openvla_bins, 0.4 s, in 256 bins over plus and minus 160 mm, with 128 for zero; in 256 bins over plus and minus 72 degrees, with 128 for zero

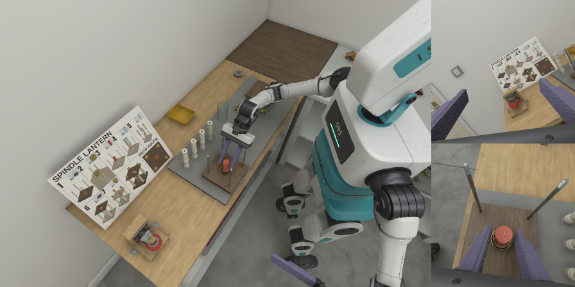R 46 86 1061, -30 84 46, -83 -47 31, 41. L 124 338 618, -83 -42 37, 53 -37 76, 128. Base. Camera 1012, 2 -58 -82

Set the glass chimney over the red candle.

128 114 108 128 129 129 83 128 128 128 128 128 128 255 128 128 128
